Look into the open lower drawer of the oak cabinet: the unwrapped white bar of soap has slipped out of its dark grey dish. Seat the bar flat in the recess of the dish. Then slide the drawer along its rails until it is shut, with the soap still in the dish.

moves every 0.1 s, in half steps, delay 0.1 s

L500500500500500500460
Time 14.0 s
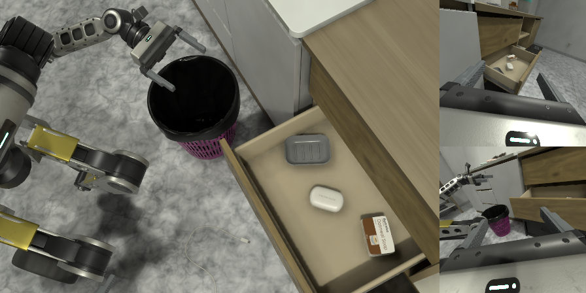C566 R424724271548511587588501452110e329730241 L450713392579517441439504421110e337721420

L509504495515500493460
L520512485537502484460
L529516478564506471460
L533518479587512457460
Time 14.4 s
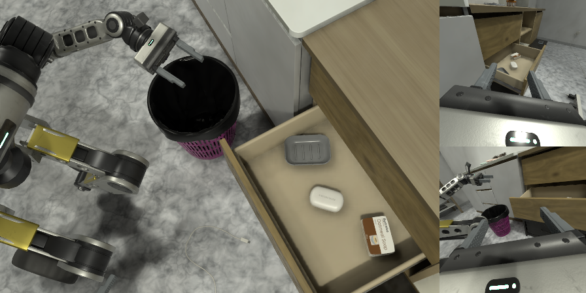C566 R424724271548511587588501452110e329730241 L453715390580521443439523424051e339721421

L535520478600518451484
L534520476603522454500
L534520476603526456500
L535520478604528458500
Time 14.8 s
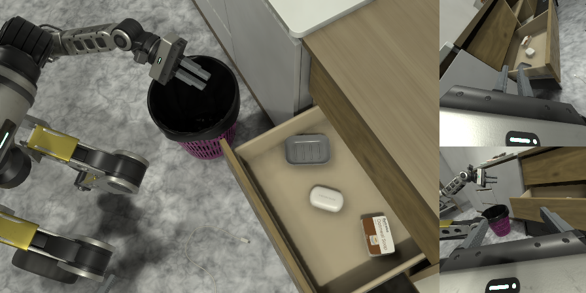C566 R424724271548511587588501452110e329730241 L460719385581532452451583472020e347722427

L535520478605532460500
L535520478604534464500e575478549
L535520478605538466500e586468552
L534520476603540469500e596460551
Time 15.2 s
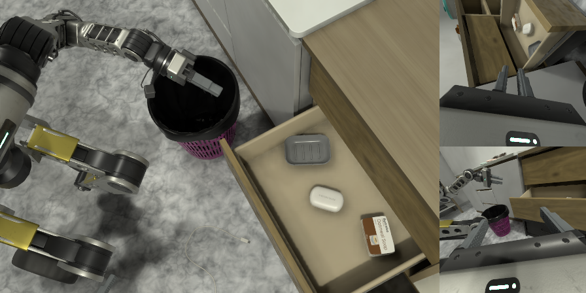C566 R424723271548511587588501452110e329730241 L468723380581542460480584550020e361719436

L536520476603544473500e608450547
L537520478601546476500e616438540
L536520476600550478500e619430529
L534522476601552482500e612440510
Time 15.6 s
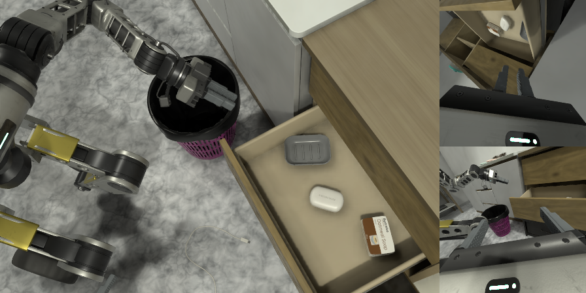C566 R424724271548511587588501452110e328730241 L475727375580553470519526595020e383709446

L535520478600556484500e597460489
L536522476597560489500e582486474
L538522473596564492500
L537522471595566495500
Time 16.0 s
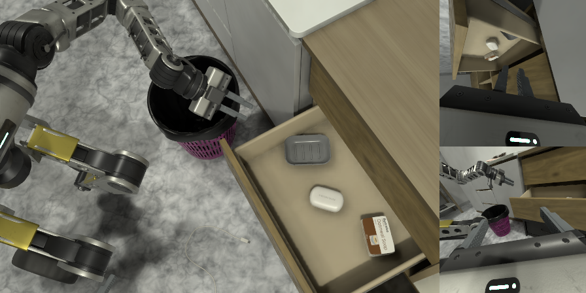C566 R424723271548511587588501452110e329730241 L483732370575563480555457572020e404701444

L537522471594570497500
L537520471590572500500
L538520473587574503500
L539520473586578506500
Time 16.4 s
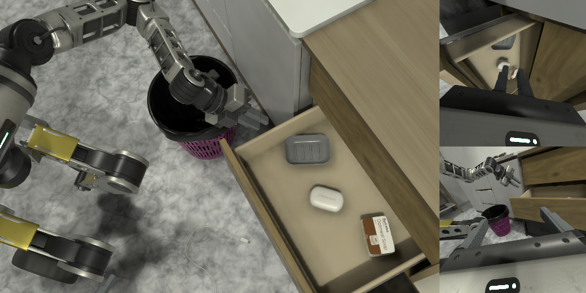C566 R424724271548511587588501452110e328730241 L491737364568572489572431496020e418701435

L539524473585582508500
L541528472581582511500
L544536473574580514500
L544544473566578516500
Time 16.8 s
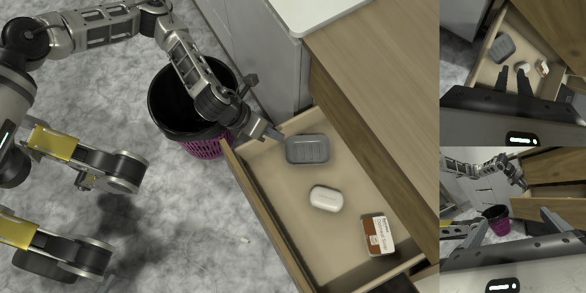C566 R424724271548511587588501452110e328730241 L500742358559581499551462423020e430699423

L541556478556566516500
L539566483540550514500
L532576490522530510500
L527582498509512503500
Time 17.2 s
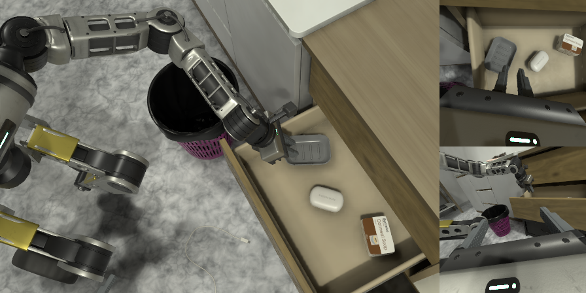C566 R424724271548511587588501452110e329730241 L509755354550586505514498401020e438697410

L519578500
L513560502
L507538502
L503522501
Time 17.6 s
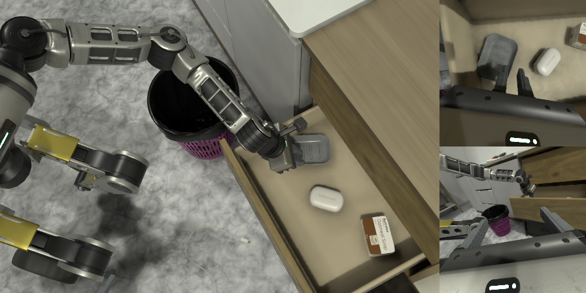C566 R424724271548511587588501452110e329730241 L513769354550587506511500401020e438702402

L502510499
hold
hold
L503502501
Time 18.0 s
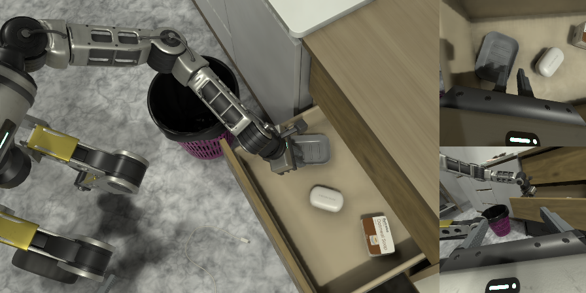C566 R424724271548511587588501452110e329730241 L513771354550586506511500401020e438703401

L512524505
L521546506
L520550504
L515538501500502500500
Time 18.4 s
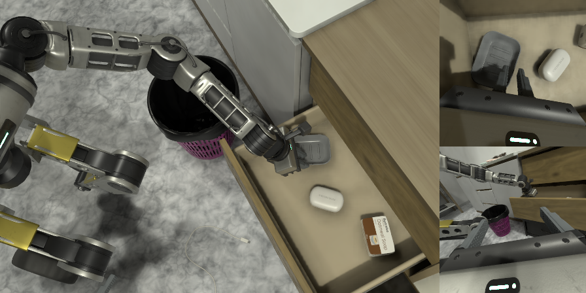C566 R424724271548511587588501452110e329730241 L516778355550587506512500401020e438705397

L507522496
L503508491
L505500484499500498500
L509498482501502496500
